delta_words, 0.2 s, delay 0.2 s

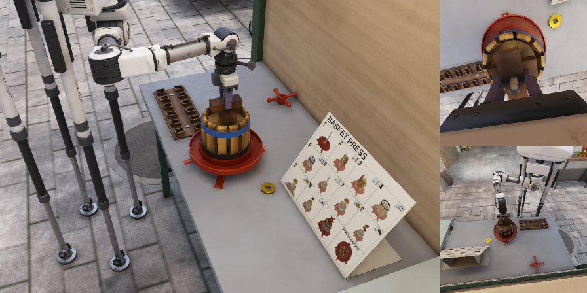R 12 798 1191, 0 100 0, 34 0 -94, 41. Base. Camera 1798, -1 64 77, 100 1 0

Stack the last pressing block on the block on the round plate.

R left 1 down 1 open 11 B500500500
